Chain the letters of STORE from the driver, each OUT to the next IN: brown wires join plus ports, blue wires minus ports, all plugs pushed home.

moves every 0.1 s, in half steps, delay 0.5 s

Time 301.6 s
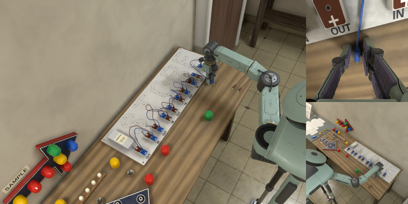C551 R567818544505600495574500567022e628763484

hold
hold
hold
hold
R500482500
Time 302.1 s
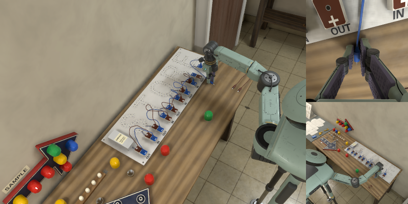C551 R567818544505600495574500567012e628763484

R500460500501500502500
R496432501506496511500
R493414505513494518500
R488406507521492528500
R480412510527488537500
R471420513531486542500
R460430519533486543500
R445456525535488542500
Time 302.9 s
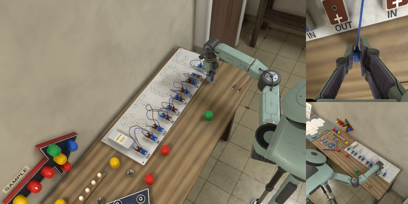C551 R567810544502600497574501568011e629760483

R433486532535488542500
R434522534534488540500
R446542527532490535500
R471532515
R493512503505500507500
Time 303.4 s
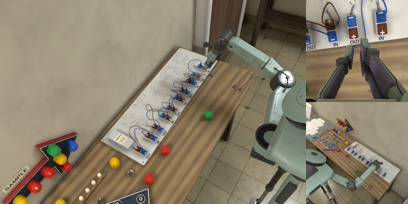C551 R560787547469593520565505576010e643757477

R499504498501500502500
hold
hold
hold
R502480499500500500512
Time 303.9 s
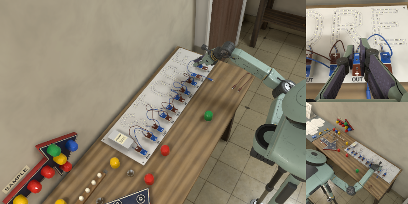C551 R546790554441571538556502583010e650774476

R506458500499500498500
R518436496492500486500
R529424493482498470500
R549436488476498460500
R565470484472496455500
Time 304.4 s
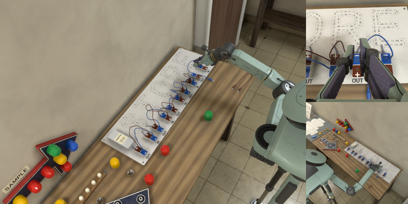C551 R546790554440570539556502583010e650774476

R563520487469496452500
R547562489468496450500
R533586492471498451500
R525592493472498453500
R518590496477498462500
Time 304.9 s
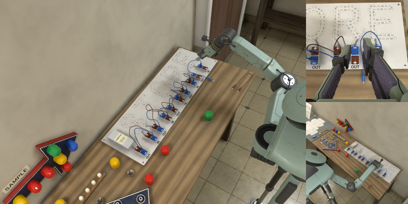C551 R553775552454584530556501583022e643758478

R511586496482498470500
R507568497490498485500
R504542499498498494500
R502520499
R500506500
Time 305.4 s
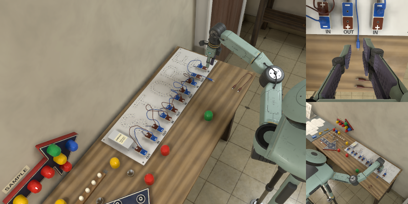C551 R564787550490599506554500584022e626752482

hold
hold
R500518500501500502500
R500538500502502506500
R502550499502502506500
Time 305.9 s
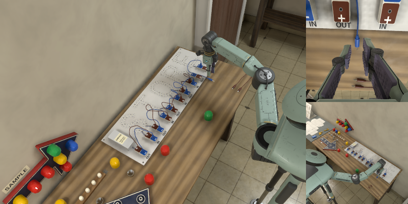C551 R567804549508600495552500585022e621757484

R502548499504500505500
R500538500
R500526500
hold
R502504499
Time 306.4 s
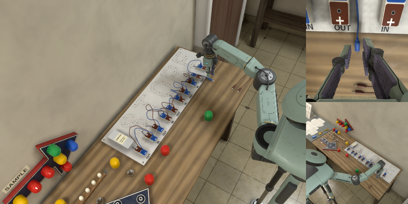C551 R567810549505600496553500585022e622759484

hold
R500500500500500500488
hold
hold
hold
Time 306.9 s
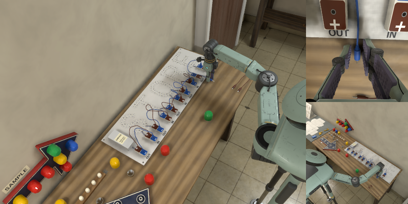C551 R567817549504600498553500585022e626763484

hold
hold
R500478500
R498454501501500502500
R494424502507500512500
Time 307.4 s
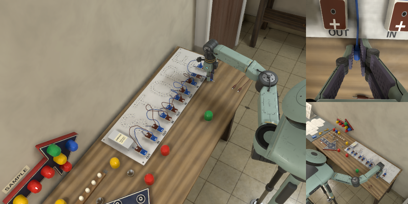C551 R567817549504600498553500585011e626763484

R491404504515502524500
R483396506525502538500
R472404506530502546500
R453422511532502550500
R435446514532500552500
R426494519532500552500e545578494
